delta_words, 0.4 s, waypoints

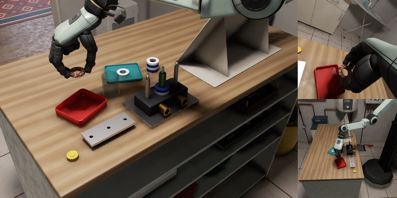R -187 477 733, 0 100 0, -96 0 -26, 37, tips 19 28 148, 31 84 150, 8 84 150, -13 52 67. Camera 628, 1 62 79, 100 -2 0

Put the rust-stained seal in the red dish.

R down 70 tipaway 0 close 15t500511498i499495499m499495498r500500500
